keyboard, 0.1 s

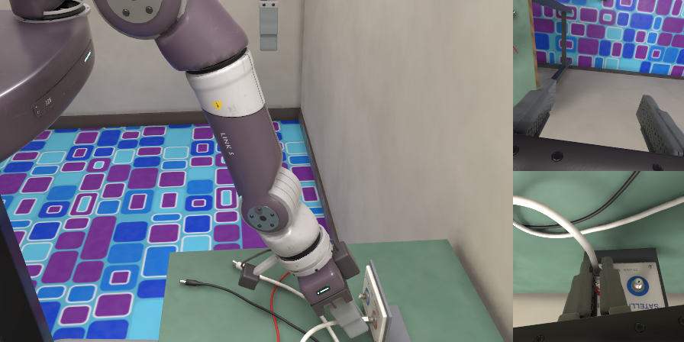R 124 551 458, 50 86 -10, -6 15 99, 11. L 18 291 881, 0 100 0, 2 0 100, 94. Base. Camera 1410, -1 55 83, 100 1 0

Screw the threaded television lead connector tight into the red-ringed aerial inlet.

R> s1 i3 x3
